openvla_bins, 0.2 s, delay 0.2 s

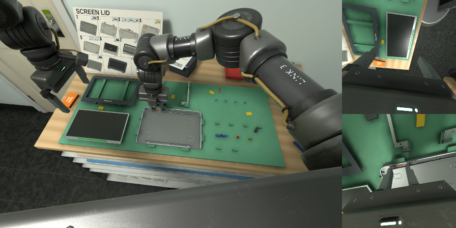R -66 -28 706, -1 53 85, 99 9 -5, 34. L -301 -63 504, 0 54 84, -22 82 -52, 110. Base. Head -7 58. Camera 626, 0 -53 -85

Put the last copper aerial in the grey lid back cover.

146 119 128 128 117 110 99 128 128 128 128 128 128 255 128 128 128 128 128
